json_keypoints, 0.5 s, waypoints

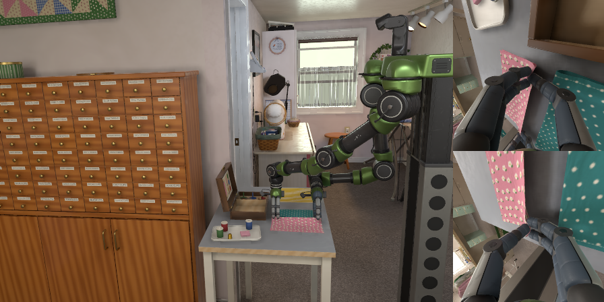R 346 -80 831, 0 62 -79, 1 -79 -62, 0, tips 0 -6 146, 12 6 148, -12 6 147. L 554 -85 830, 0 62 -79, 0 -79 -62, 0, tips 0 8 145, 12 -4 147, -12 -3 147. Base. Camera 483 1694 1595, 17 -96 -23, -99 -16 -4
{"right": {"points": [346.2, -154.4, 925.5, 346.0, -72.6, 837.1, 346.1, -88.4, 824.8], "thumb": [0.0, -6.2, 146.0], "index": [11.5, 5.8, 147.6], "middle": [-11.5, 5.8, 146.8]}, "left": {"points": [553.8, -158.7, 924.5, 553.6, -92.4, 824.0, 553.6, -76.7, 836.4], "thumb": [0.0, 7.6, 145.3], "index": [11.5, -3.9, 146.5], "middle": [-11.5, -3.0, 146.7]}, "base": [0.0, 0.0, 0.000]}

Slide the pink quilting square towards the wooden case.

{"right": {"points": [344.7, -157.8, 922.3, 344.4, -75.5, 834.4, 344.5, -91.6, 821.7], "thumb": [0.0, 11.3, 137.1], "index": [11.5, -8.8, 140.9], "middle": [-11.5, -6.9, 140.6]}, "left": {"points": [553.2, -162.2, 922.9, 552.8, -96.4, 822.0, 552.9, -80.4, 834.5], "thumb": [0.0, -7.6, 138.2], "index": [11.5, 6.6, 141.7], "middle": [-11.5, 8.7, 141.5]}, "base": [0.0, -0.6, 0.000]}
